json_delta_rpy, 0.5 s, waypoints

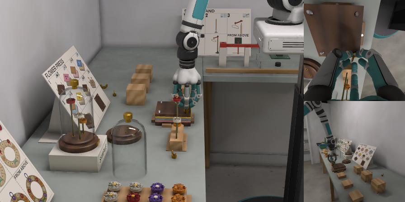R 440 191 91, 0 0 -100, -62 79 0, 22, tips 0 -19 147, 18 -6 146, 11 15 146, -11 15 146, -19 -6 146. Base. Camera 409 1856 730, 9 -93 -35, -100 -9 -1

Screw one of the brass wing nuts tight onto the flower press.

{"arm": {"position": {"x": 1.7, "y": 1.6, "z": -16.6}, "rotation": {"roll": 0.0, "pitch": 0.0, "yaw": 19.4}, "thumb": {"thumb_x": 0.0, "thumb_y": -0.4, "thumb_z": 0.0}, "index": {"index_x": -0.1, "index_y": 0.0, "index_z": 0.0}, "middle": {"middle_x": 0.1, "middle_y": 0.0, "middle_z": 0.0}, "ring": {"ring_x": 0.2, "ring_y": -0.2, "ring_z": -0.1}, "little": {"little_x": -0.3, "little_y": 0.0, "little_z": 0.1}}}
